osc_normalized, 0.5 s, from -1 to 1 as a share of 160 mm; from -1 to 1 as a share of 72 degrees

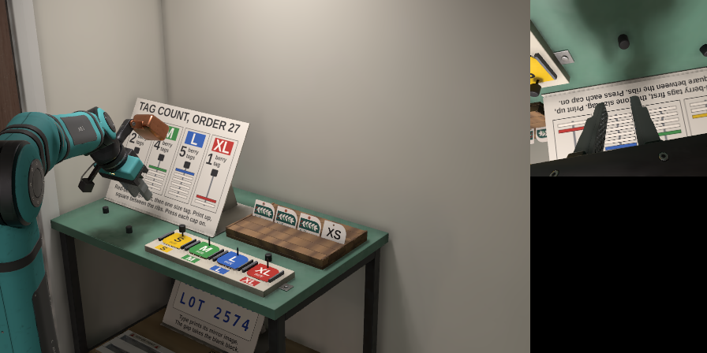R 506 384 96, 55 13 -83, -25 97 -1, 30. Camera -355 -1072 786, 60 71 -37, 76 -65 -2

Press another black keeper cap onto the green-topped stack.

[-0.066, 0.670, -0.188, -0.040, 0.137, 0.061, 0.46]
